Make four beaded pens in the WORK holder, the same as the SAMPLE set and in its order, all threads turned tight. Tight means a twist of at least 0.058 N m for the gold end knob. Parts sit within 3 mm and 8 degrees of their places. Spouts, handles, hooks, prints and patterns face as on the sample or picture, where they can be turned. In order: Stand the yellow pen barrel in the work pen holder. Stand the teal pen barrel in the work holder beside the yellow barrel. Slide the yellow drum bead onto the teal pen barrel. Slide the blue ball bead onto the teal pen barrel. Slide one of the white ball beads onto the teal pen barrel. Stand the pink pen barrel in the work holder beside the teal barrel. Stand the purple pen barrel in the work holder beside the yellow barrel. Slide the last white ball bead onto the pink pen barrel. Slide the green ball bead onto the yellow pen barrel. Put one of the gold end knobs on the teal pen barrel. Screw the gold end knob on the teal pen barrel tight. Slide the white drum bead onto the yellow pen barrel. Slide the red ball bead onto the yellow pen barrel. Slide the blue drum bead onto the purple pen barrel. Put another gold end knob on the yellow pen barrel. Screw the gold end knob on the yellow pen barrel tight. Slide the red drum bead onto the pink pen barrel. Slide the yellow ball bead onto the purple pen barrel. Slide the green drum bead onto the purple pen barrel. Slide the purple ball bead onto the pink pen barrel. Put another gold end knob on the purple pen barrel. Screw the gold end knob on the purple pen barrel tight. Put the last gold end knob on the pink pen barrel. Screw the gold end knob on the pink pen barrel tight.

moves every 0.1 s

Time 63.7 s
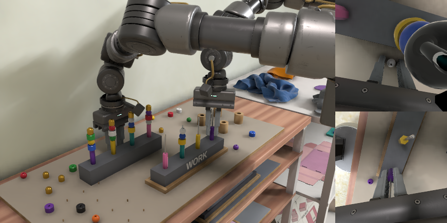C523 R531619473497599487402500521010e575523519 L462633477500600500433500426022e488535428

hold
hold
R500498500 L500498500
R500490500 L500489500500499500495
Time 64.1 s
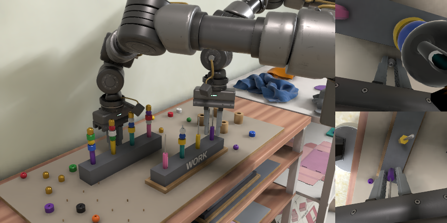C523 R531619473497599487402500521020e575523520 L462632477500600501433501426015e488535427

R500480500 L500478500500497500500
R501467500499499500500 L501464500500493500504
R501460502499497500509 L502455499499490500500
R498459511498494500500 L502447499499489500500
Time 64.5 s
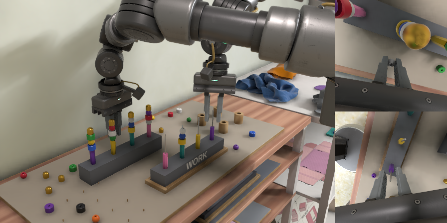C523 R531606473497599486402500519026e578514521 L462619477500600501440500420015e488527425

R495466523497493500500 L502445499500488500500
R491484536497493500500 L503443497500487500500
R488503545497493500500 L506444494499487499500e509460492
R488516547497493500500 L511448489499488499500e512454486
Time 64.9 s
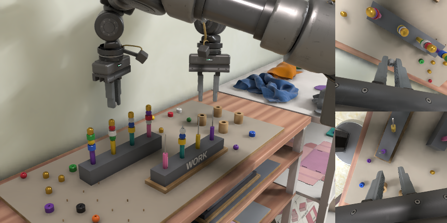C523 R528598487499598482400500508029e582509528 L464594475500600501456500410015e490512421

R488522546497493501500 L518454482500488500500e510458476
R489525543497493501500 L526468471500487500500e505470462
R489526542498494500500 L533483462500487499500e502480453
R489528541498494500500 L537500459500488499500e498493451
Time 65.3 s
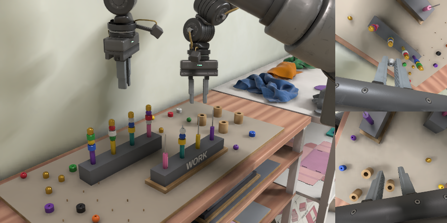C523 R524609507500597477400500498029e583517534 L474580464499600501474500404015e493498406

R489529540498493500500 L538511459500488499500e496503453
R491528536498494500500 L537517461500488499500
R493526531498495500500 L537521462499488499500
R495521522498496500500 L533522465499489499500
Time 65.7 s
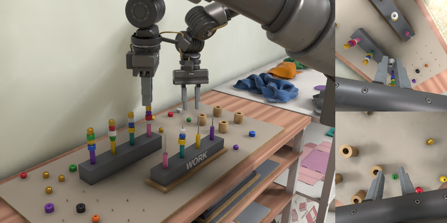C523 R520621522503596474401500489029e580528534 L489586446499600500491500400015e490501387

R497515514499497500500 L528521470500490499500
R498508506 L520519480500492499500
R499503502 L512516488500495500500
L505509496500497500500
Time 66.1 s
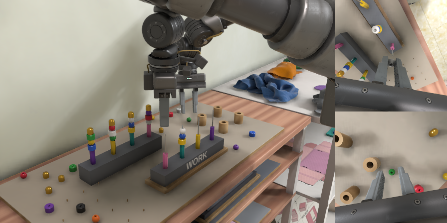C523 R519625526504596473401500486029e579533532 L497594437500600500503500400015e489506379

hold
L500500500
hold
R500500500 L500501500
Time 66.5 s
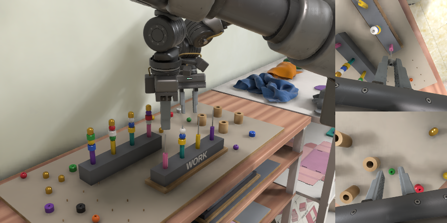C523 R519625526504596473401500487029e579533532 L498595436500600500504500400015e489507379

R501505500 L500505500
R501511499 L500508500
R501514500 L500508500
R500514500 L500507500
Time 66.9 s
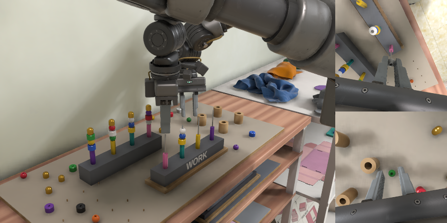C523 R519629526504596473401500487029e579536532 L498598436500600500504500400015e488508379

R500511500 L500507499e500500503
R500507499 L500508499e500500504
L501511501e498505504
L501515500
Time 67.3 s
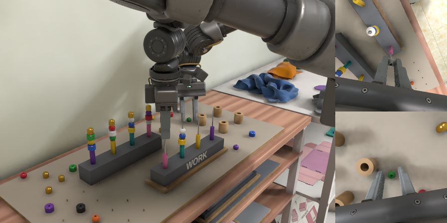C523 R519632526504596473401500487029e578538531 L498601436500600500504500400015e487510380

L500517500
L500518500
L500518500
L500516500
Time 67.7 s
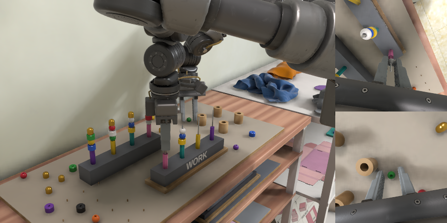C523 R519632526504596473401500487029e578538531 L498609436500600500504500400015e486514382

L500511500
hold
L501501500
R501500500500500500481 L501500500499500500511
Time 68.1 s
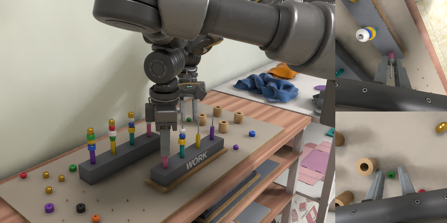C523 R519632526504596473401500487029e578538531 L497612436500600500504500400015e485516383

hold
hold
hold
R500498500 L500498500
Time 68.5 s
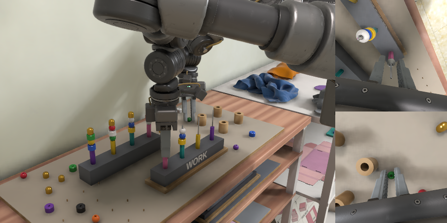C523 R519632526504596473401500487015e578538531 L498612436500600500504500400026e485516383

R500492500500501500494 L500490500
R499486498500503500504 L500479500
R496481489500506500500 L498468498500500501500
R492479480500509500500 L493462493500499502503
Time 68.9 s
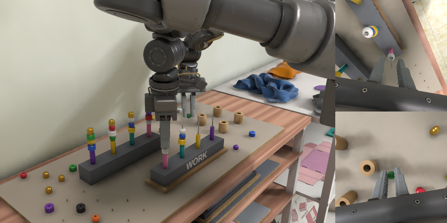C523 R518627524502596473400500491015e579534532 L497604436500600500504500400026e487512381

R490478472500510500500 L481467483500499502500e511483475
R490480469500511500500 L468478475500499502500
R491480467500511500500 L458492473500499502500
R493481466500511500500 L454503475499499502500
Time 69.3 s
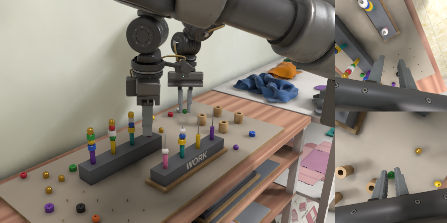C523 R514618511498596473400500507015e578529529 L485594427497600500506501400029e490509369

R495481466499511500500 L451511480499499502500
R498481466499511500500 L450516486499498503500e497509499
R500481467500512500500 L450519492
R501482466500512500500 L450520498500499503500
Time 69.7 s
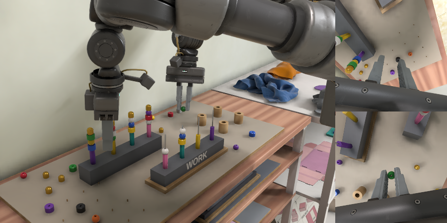C523 R512610497493596474403500524015e578524527 L463600421494600499508500400029e489513368

R502483466500511500500 L451523504500499503500
R504483466499511500500 L452524509499499503500
R506482466499511500500 L454524515499499503500e488519537
R509483467500511500500 L456525521500499504500e488527540
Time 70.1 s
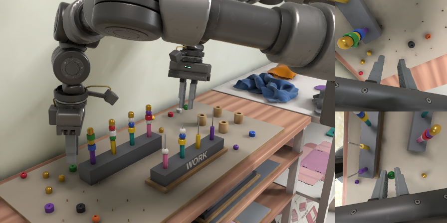C523 R513602482488596475409500541015e577520524 L443610425492600499510499401029e485520381

R511484466500511500500 L458526525500499504500e490529547
R512485467500511499500 L461525527500499503500
R513487471500510499500 L466523529500499503500
R513491475500509500500 L472521528500499503500e502533555
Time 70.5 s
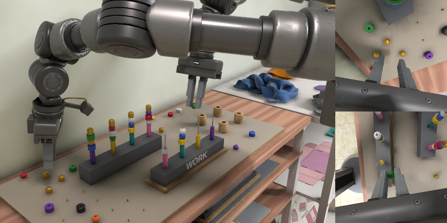C523 R517596468485596477416500555015e577516520 L426620436488599499512500401029e483531403

R511495481499507500500 L481517523e505531547
R508499488499504500500 L489514516500499501500e506521536
R505500494500502500500 L494508509e504510520
Le503505507
